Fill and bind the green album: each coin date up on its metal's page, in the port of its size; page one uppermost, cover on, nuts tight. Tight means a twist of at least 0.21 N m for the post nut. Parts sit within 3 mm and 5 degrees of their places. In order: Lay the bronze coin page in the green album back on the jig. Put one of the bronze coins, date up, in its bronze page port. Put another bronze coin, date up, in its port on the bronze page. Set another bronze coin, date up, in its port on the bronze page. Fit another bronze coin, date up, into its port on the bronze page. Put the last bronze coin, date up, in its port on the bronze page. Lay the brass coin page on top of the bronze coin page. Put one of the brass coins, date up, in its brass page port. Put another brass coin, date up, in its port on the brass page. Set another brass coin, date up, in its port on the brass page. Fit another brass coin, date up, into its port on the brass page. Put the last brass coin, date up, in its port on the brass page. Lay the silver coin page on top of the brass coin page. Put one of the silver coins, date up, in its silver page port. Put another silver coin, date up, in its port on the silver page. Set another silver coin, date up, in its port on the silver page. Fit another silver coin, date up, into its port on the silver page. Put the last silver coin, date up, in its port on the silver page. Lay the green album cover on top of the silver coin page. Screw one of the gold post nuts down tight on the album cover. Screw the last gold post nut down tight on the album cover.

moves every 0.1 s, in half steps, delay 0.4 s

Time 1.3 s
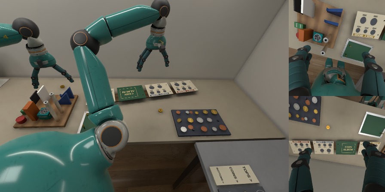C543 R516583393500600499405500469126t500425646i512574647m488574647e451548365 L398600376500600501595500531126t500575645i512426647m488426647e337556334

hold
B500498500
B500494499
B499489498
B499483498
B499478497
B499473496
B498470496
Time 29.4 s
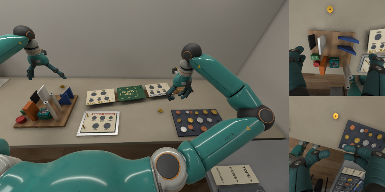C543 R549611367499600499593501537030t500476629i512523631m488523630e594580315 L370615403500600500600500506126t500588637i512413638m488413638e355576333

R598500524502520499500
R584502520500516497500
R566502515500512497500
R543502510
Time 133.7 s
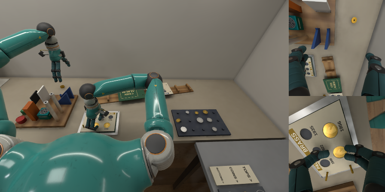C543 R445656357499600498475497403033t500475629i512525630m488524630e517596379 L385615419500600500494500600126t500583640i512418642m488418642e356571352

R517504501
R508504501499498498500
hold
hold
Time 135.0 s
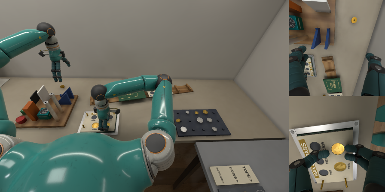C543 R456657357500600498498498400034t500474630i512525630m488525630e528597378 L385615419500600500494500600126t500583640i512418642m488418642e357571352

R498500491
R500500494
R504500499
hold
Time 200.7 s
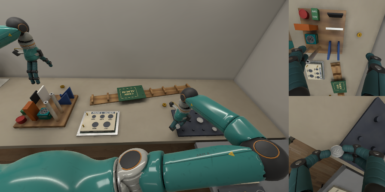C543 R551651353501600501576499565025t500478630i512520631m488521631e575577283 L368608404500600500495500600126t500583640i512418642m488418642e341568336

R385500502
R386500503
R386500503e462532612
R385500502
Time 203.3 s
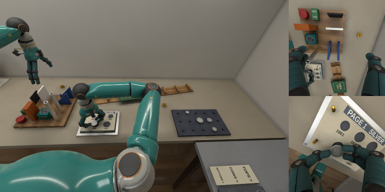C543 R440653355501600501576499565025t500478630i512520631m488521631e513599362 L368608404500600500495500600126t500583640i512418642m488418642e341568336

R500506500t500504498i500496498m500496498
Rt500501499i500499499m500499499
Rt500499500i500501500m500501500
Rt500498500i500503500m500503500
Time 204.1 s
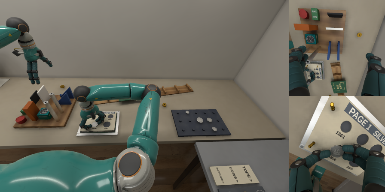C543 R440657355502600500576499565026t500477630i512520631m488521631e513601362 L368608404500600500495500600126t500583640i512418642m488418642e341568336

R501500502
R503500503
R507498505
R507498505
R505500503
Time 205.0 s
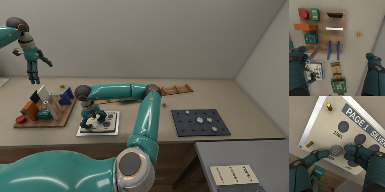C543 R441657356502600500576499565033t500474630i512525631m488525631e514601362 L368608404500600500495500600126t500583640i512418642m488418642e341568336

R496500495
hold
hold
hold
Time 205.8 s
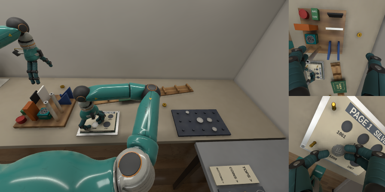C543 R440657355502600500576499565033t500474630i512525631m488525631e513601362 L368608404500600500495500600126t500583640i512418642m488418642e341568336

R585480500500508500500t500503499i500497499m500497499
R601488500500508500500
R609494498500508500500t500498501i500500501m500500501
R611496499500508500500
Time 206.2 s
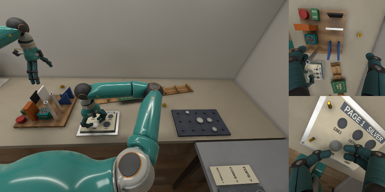C543 R444653355502600500576499565027t500478629i512523630m488523630e515598362 L367608404500600500495500600126t500583640i512418642m488418642e341568336

R611498499499510498500e606484429
R611500499499510498500e599482419
R612500501499510498500e593480409
R612500501500510500500e586480398
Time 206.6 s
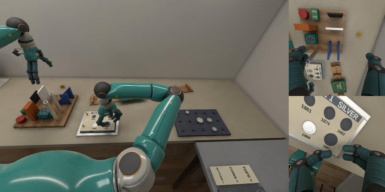C543 R466650355501600501580499560024t500479629i512521630m488521630e536596354 L368608404500600500495500600126t500583640i512418642m488418642e341568336

R611500499500512500500e574476393
R612500501500512500500e560468389
R612500501499510498500
R613500499499510498500
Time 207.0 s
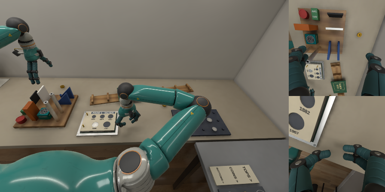C543 R490650355501600500584499554027t500477629i512521631m488522631e558593337 L368608404500600500495500600126t500583640i512418642m488418642e341568336

R612502498500512500500
R611500499500512500500
R612500501500512500500
R612500501500512500500
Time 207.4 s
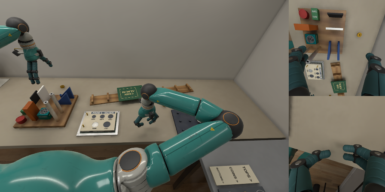C543 R514650355501600500588499547027t500477629i512521631m488522631e572587313 L368608404500600500495500600126t500583640i512418642m488418642e341568336

R612500501502512499500e498484446
R611500499500510497500e499492456
R611500499500510500500
R612500498500510500500
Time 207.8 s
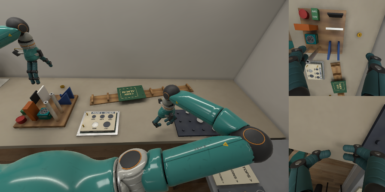C543 R538650354501600500592499539027t500477629i512521631m488522631e575580293 L368608404500600500495500600126t500583640i512418642m488418642e341568336

R612500501500510497500
R612502501500510497500
R612502501500510500500
R611502499500510500500
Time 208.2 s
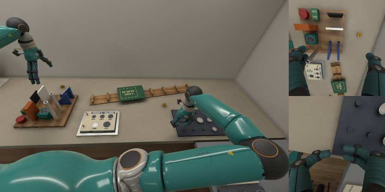C543 R562650354500600500595500531027t500477629i512521631m488522631e574577283 L368608404500600500495500600126t500583640i512418642m488418642e341569336

R605502499500508497500
R599504498500508497500e507518520
R585506500500506500500
R568508502500504500500
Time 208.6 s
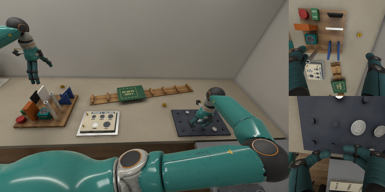C543 R586650354501600500597500524027t500477629i512521631m488522631e574576282 L368608404500600500495500600126t500583640i512418642m488418642e341569336

R543512500
R521512500500502497500
R507508499
hold
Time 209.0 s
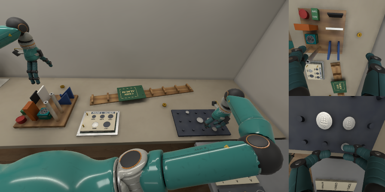C543 R606651354500600500598500519027t500477629i512521631m488522631e575579286 L368608404500600500495500600126t500583640i512418642m488418642e341568336

hold
hold
hold
R500508503
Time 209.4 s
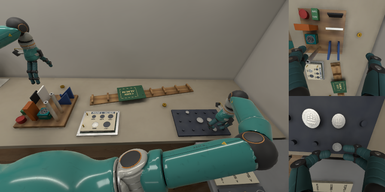C543 R610653354502600499598499518027t500477629i512521631m488522631e575580289 L368608404500600500495500600126t500583640i512418642m488418642e341568336

R501516504
R501520504
R501518502
R501512502
R500508503t500504500i500496500m500496500
R498504501t500508500i500492500m500492500
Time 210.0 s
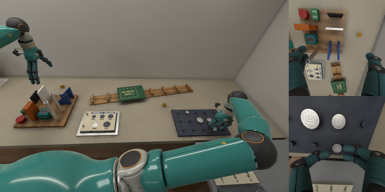C543 R610655354502600500598498518027t500477629i512521631m488522631e576581290 L368608404500600500495500600126t500583640i512418642m488418642e341568336

R499502498t500502499i500498499m500498499
Rt500501500i500497500m500497500
Rt500497500i500495500m500500499
Ri500495500m500500501
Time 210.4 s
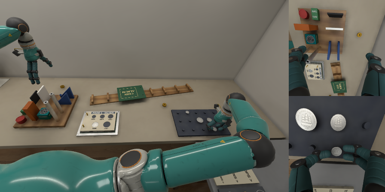C543 R610657355502600500598498518026t500478629i512521631m488521631e576581291 L368608404500600500495500600126t500583640i512418642m488418642e341568336

Rt500499500i500498500
Rt500503499i500500499m500498499
Rt500505499i500499499m500496499
Rt500503499i500500499m500497499
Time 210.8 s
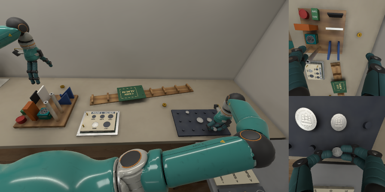C543 R610658354502600499598498518018t500481629i512516631m488517630e576581291 L368608404500600500495500600126t500583640i512418642m488418642e341568336

Ri500499499
R500498500t500503499i500498499m500497499
R500488500
R497480500t500504499
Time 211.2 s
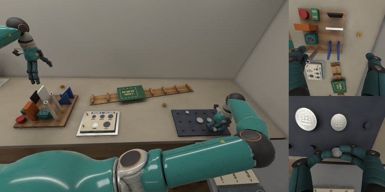C543 R610658354502600499598498518016t500481629i512514630m488516630e576581291 L368608404500600500495500600126t500583640i512418642m488418642e341568336

R474478501t500504498
R446480505m500496499
R419484507t500504498
R403490510
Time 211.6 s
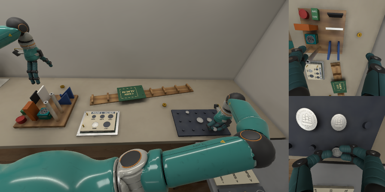C543 R610657354502600499598499518016t500481629i512513630m488516631e576581290 L368608404500600500495500600126t500583640i512418642m488418642e341568336

R394496510i500497499m500496498
R392498509t500505497e501500492
R392498509
R393498511
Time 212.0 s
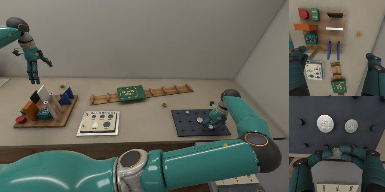C543 R600653355502600500598498518016t500482630i512513630m488516631e575578287 L368608404500600500495500600126t500583640i512418642m488418642e341568336

R393500511
R392500509
R392500509
R393500511m500495498
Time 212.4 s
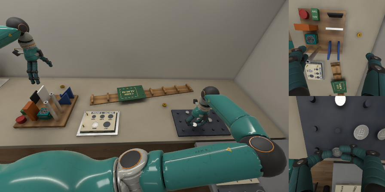C543 R577652358502600500598498518016t500482630i512513630m488516631e575578285 L368608404500600500495500600126t500583640i512418642m488418642e341568336

R393500511
R393500508t500506497
R392498509
R393498511
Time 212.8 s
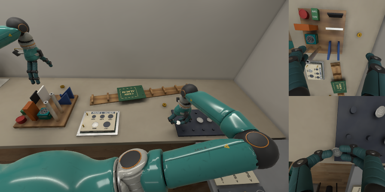C543 R554652360502600499598498518016t500482630i512513630m488516631e575579290 L368608404500600500495500600126t500583640i512418642m488418642e341568336

R393500511e480530584
R392500509e470522587
R393500511e458522592
R392500509
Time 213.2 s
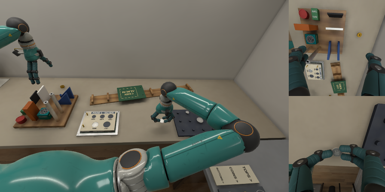C543 R531652362502600500598498518016t500482630i512513630m488516631e574584303 L368608404500600500495500600126t500583640i512418642m488418642e341568336

R392500509
R392500509
R394500510
R394500510
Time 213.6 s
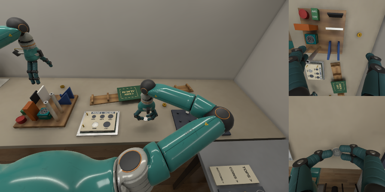C543 R508652364502600499598498518016t500482630i512513630m488516631e568590322 L368608404500600500495500600126t500583640i512418642m488418642e341569336

R392500509
R392500509e406508563
R397502510e407500552
R404502509
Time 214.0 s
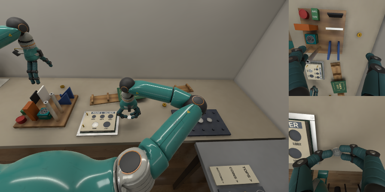C543 R484652366502600499598498518016t500482630i512513630m488516631e553595342 L368608404500600500495500600126t500583640i512418642m488418642e341569336

R422506507
R439508506t500506496i500498500
R461510504
R480512501
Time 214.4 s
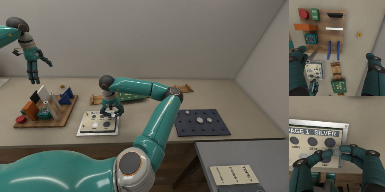C543 R462652369502600499598498518016t500482630i512513630m488516631e534597355 L368607404500600500495500600126t500583640i512418642m488418642e341568336

hold
hold
R500500500
hold
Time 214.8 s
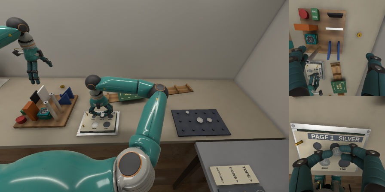C543 R448653370502600499598499518016t500482630i512514631m488516631e521599360 L367608404500600500495500600126t500583640i512418642m488418642e341568336

hold
hold
R500506500
R498510501
R498512501
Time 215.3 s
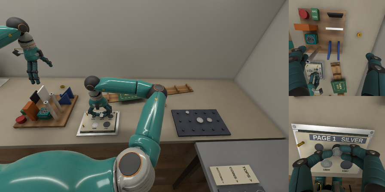C543 R447655370501600499598499518016t500482629i512514631m488516631e520600361 L368608404500600500495500600126t500583640i512418642m488418642e341568336

R498512501
hold
R500504500t500504497m500496498
Rt500501499i500499499m500499499
Rt500499500i500501500m500501500
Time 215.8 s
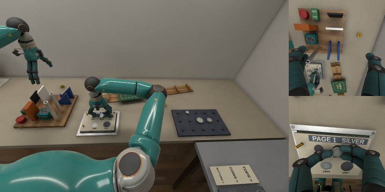C543 R447656370501600499598499518016t500482629i512514631m488516631e520600361 L368608404500600500495500600126t500583640i512418642m488418642e341568336

Rt500498500i500503500m500502500
Rt500496500i500504500m500504500
Ri500505500m500504500
Rt500498500i500505500
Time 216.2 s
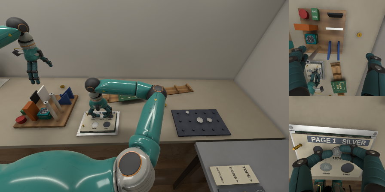C543 R447657370501600499598499518016t500482629i512514631m488516631e520601361 L368608404500600500495500600126t500583640i512418642m488418642e341568336

Rm500501500
hold
R503500500
R507498502
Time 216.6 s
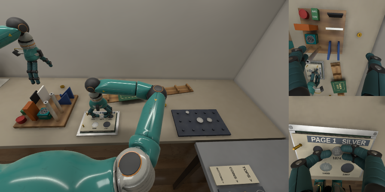C543 R447657370501600499598499518023t500479629i512517631m488520631e520601361 L368608404500600500495500600126t500583640i512418642m488418642e341568336

R510498502
R507500502
R500500500
R490500498
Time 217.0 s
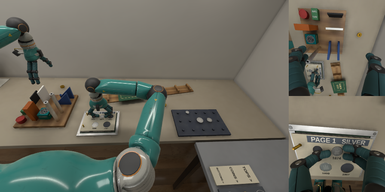C543 R447657370501600499598499518026t500478629i512521631m488521631e520601361 L368608404500600500495500600126t500583640i512418642m488418642e341568336

R487500498
R490500498
hold
hold
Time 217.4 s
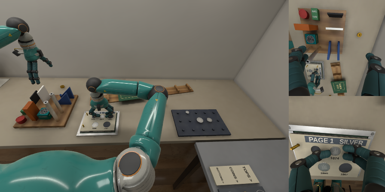C543 R448657370501600499598499518026t500478629i512521631m488521631e521601360 L368608404500600500495500600126t500583640i512418642m488418642e341568336

hold
R500490500t500497500i500503499m500503499
R504478499
R526472499i500503500m500503500
R552474499502502499500
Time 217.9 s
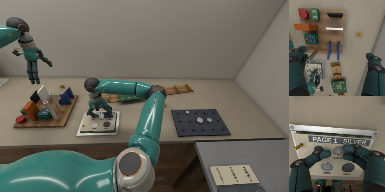C543 R446657370501600499598499518026t500478629i512521631m488521631e519601361 L368608404500600500495500600126t500583640i512418642m488418642e341568336

R579480503500506500500
R595486502500508500500
R605492502500508500500
R606494500500506500500e596486443
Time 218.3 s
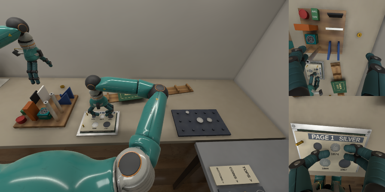C543 R450653370501600499598499518031t500475629i512524630m488523630e521599360 L367608404500600500495500600126t500583640i512418642m488418642e341568336

R608498499500508500500e588484437
R608500502499508498500e583486433
R608500502499508498500e576488429
R608500502500508500500e568482423
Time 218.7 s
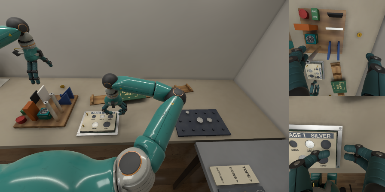C543 R470650370501600500599499513031t500475629i512524631m488524631e539597353 L368608404500600500495500600126t500583640i512418642m488418642e341568336

R608500502500508500500
R606502500499510498500
R608498502500510500500
R608500502500510500500
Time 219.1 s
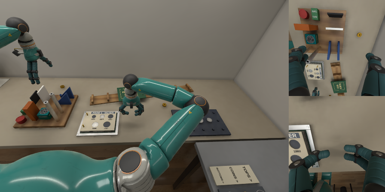C543 R493650370501600500600499507031t500475629i512524631m488524631e557594338 L368607404500600500495500600126t500583640i512418642m488418642e341568336

R608500502500510500500
R606502500499508498500
R608500502500508497500
R609500501502510499500
